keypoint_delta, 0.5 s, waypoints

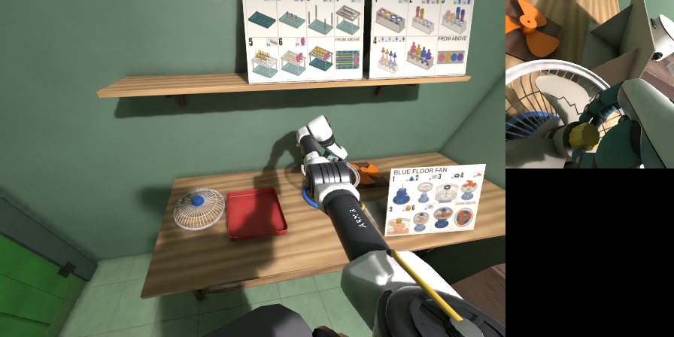R 368 491 619, 0 100 0, 99 0 -15, 29, tips 15 22 124, 24 65 126, 7 66 125, -10 40 66, -22 39 59. Base. Camera 704, 0 63 77, 100 0 0

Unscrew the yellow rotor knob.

R500500499518501494479501506t505546480i497478491m498480490r500500495l501500496 B500500500
